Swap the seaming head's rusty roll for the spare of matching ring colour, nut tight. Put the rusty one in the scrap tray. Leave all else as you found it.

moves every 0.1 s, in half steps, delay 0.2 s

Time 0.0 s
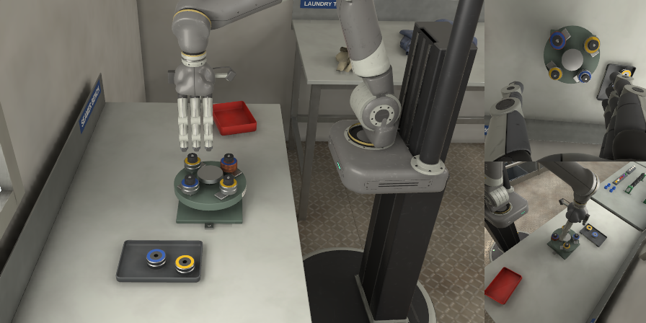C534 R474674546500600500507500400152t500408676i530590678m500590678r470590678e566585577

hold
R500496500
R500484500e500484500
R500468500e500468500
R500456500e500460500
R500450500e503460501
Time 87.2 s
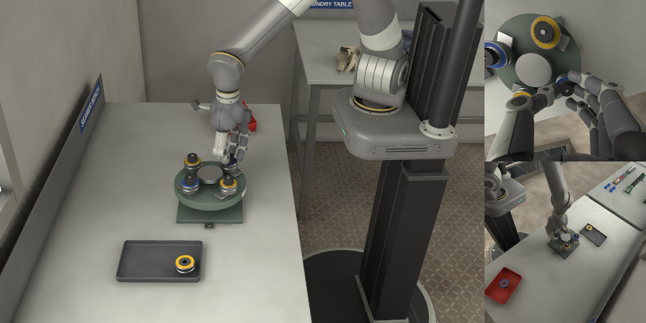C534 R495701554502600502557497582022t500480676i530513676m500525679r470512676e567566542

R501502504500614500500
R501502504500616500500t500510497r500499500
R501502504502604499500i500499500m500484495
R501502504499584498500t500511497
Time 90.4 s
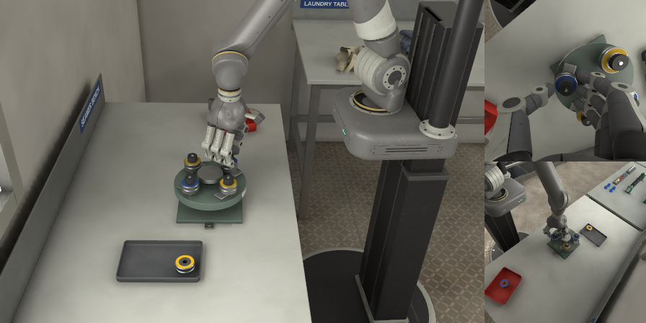C534 R496701555500600500463500407039t500468676i530529678m500530678r470529678e561560570

R500500500500398500500
R499500498500398500500
R498500501500396500500
R498500501499398498500
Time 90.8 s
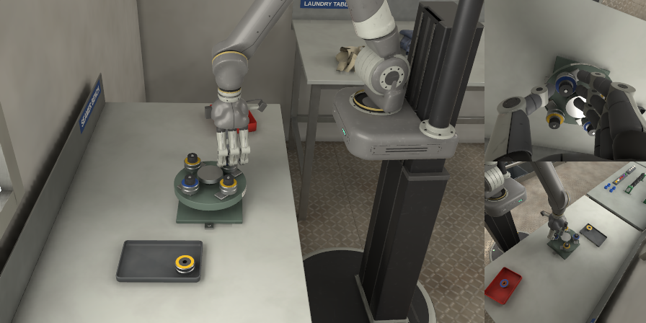C534 R496701555500600500541500409039t500468676i530529678m500530678r470529678e560560574

R498500501498404497500
R496500501497408495500t500501500i500498500m500498500r500498500
R496500501496416493500t500509500i500490500m500490500r500490500
R499500503497428492500t500511500i500488500m500488500r500488500
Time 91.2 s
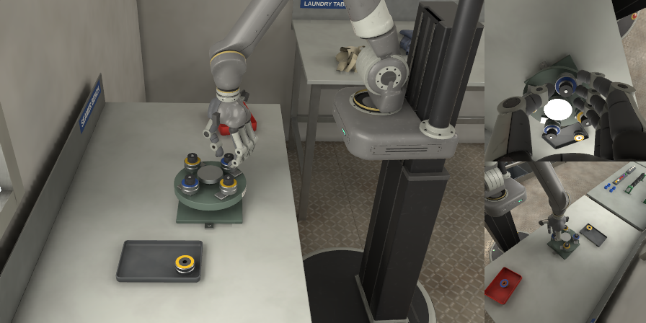C534 R495701555503600499592497462038t500468676i530529678m500530678r470529678e557561579

R501500502498454494500t500511500i500488500m500488500r500487500
R500498500501482497500t500510501i500494500m500501500r500494500
Rt500499500i500495500m500502499r500495500
Rt500510496i500496498m500490497r500496498
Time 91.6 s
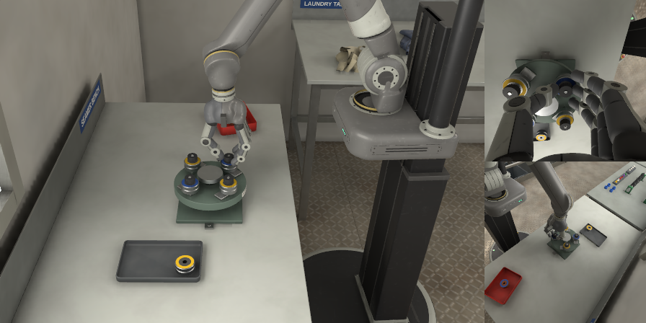C534 R495701555507600500600493498023t500477677i530517678m500524680r470516678e555562581

Rt500523489i500489495m500480494r500489495
R503500501500512500500t500535481i500484492m500475491r500483492
R503500501500526500500t500536480i500486493m500474490r500486493
R506500501500548500500i500490496m500471489r500490496
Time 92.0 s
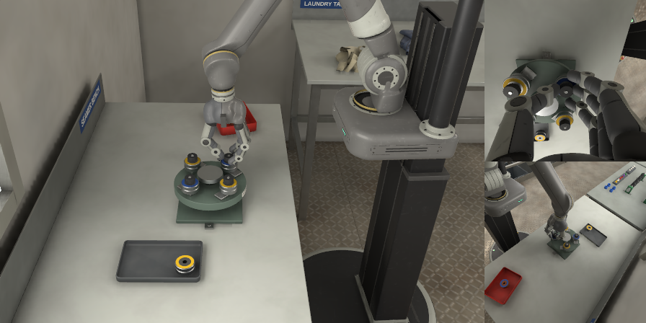C534 R495701555507600500600493494020t500480675i530506674m500524679r470505674e555562581

R509500499500570500500t500533482m500469489
R511498498500588500500t500531483i500499500m500468488r500499500
R511498498500602500500t500530484i500501501m500469489
R508498494500606500500t500528485r500502501
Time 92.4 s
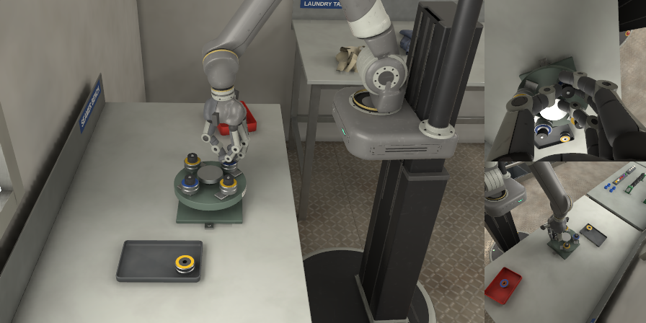C534 R495702556506600496585493448020t500483674i530497670m500526679r470496670e556561580

R507498493500606500500t500527486i500502501m500470489
R506498494501604502500t500526487i500502501m500471489r500502501
R504498492501602502500t500525487i500502501r500502501
R502500492501600502500t500525488m500471490
